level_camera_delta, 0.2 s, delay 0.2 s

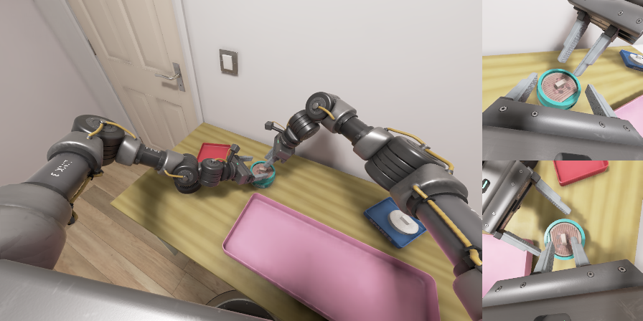R 104 537 485, -44 89 9, 19 0 98, 33. L 63 558 471, 78 42 47, 51 0 -86, 94. Base. Camera 657, 0 74 67, 100 0 0

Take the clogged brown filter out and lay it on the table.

R496511501500502500500 L512507507500500500500 B500500500
